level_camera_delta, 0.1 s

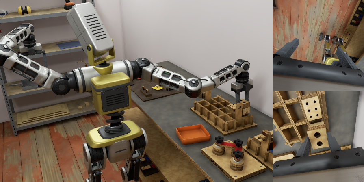R 544 724 1412, 9 100 -3, 92 -8 38, 47. L -597 492 1512, 0 100 0, 92 0 40, 110. Base. Camera 1713, -2 41 91, 100 6 0

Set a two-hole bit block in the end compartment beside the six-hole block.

R500508500499499499490 L500500500 B500500500
